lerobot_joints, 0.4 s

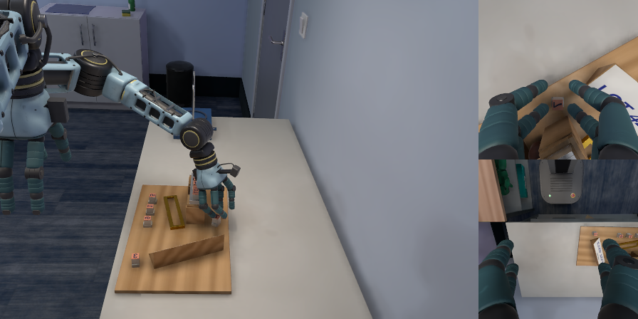R joints 116 26 -78 119 123 -98 8, 283 -32 402, 0 0 -100, 0 100 0, 112, tips 19 -66 131, 19 66 131, -19 66 131, -19 -66 131. L joints 72 55 -95 79 86 -47 83, 582 308 72, 32 -19 -93, -52 -85 0, 26, tips 19 21 131, 19 -21 131, -19 -21 131, -19 21 131. Torso joints 758. Camera 508 -535 746, 11 85 -52, 99 -8 8
{"right_j1.pos": 116.5, "right_j2.pos": 26.3, "right_j3.pos": -77.8, "right_j4.pos": 119.5, "right_j5.pos": 122.7, "right_j6.pos": -97.9, "right_j7.pos": 8.1, "right_grip.pos": 100, "right_thumb_x.pos": 18.6, "right_thumb_y.pos": -65.8, "right_thumb_z.pos": 131.2, "right_index_x.pos": 18.6, "right_index_y.pos": 65.7, "right_index_z.pos": 131.2, "right_middle_x.pos": -18.6, "right_middle_y.pos": 65.7, "right_middle_z.pos": 131.2, "right_ring_x.pos": -18.6, "right_ring_y.pos": -65.7, "right_ring_z.pos": 131.2, "left_j1.pos": 72.3, "left_j2.pos": 55.2, "left_j3.pos": -94.8, "left_j4.pos": 78.9, "left_j5.pos": 86.1, "left_j6.pos": -47.0, "left_j7.pos": 82.5, "left_grip.pos": 24, "left_thumb_x.pos": 18.6, "left_thumb_y.pos": 21.2, "left_thumb_z.pos": 131.3, "left_index_x.pos": 18.6, "left_index_y.pos": -21.2, "left_index_z.pos": 131.1, "left_middle_x.pos": -18.6, "left_middle_y.pos": -20.9, "left_middle_z.pos": 130.8, "left_ring_x.pos": -18.6, "left_ring_y.pos": 21.0, "left_ring_z.pos": 130.9, "t1.pos": 757.7}

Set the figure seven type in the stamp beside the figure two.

{"right_j1.pos": 116.5, "right_j2.pos": 26.3, "right_j3.pos": -77.8, "right_j4.pos": 119.4, "right_j5.pos": 122.7, "right_j6.pos": -97.9, "right_j7.pos": 8.1, "right_grip.pos": 100, "right_thumb_x.pos": 18.6, "right_thumb_y.pos": -65.8, "right_thumb_z.pos": 131.2, "right_index_x.pos": 18.6, "right_index_y.pos": 65.7, "right_index_z.pos": 131.2, "right_middle_x.pos": -18.6, "right_middle_y.pos": 65.7, "right_middle_z.pos": 131.2, "right_ring_x.pos": -18.6, "right_ring_y.pos": -65.7, "right_ring_z.pos": 131.2, "left_j1.pos": 71.2, "left_j2.pos": 54.4, "left_j3.pos": -94.9, "left_j4.pos": 77.4, "left_j5.pos": 86.2, "left_j6.pos": -45.9, "left_j7.pos": 81.8, "left_grip.pos": 24, "left_thumb_x.pos": 18.6, "left_thumb_y.pos": 20.6, "left_thumb_z.pos": 131.2, "left_index_x.pos": 18.6, "left_index_y.pos": -21.3, "left_index_z.pos": 131.0, "left_middle_x.pos": -18.6, "left_middle_y.pos": -21.0, "left_middle_z.pos": 131.0, "left_ring_x.pos": -18.6, "left_ring_y.pos": 20.4, "left_ring_z.pos": 131.3, "t1.pos": 757.7}
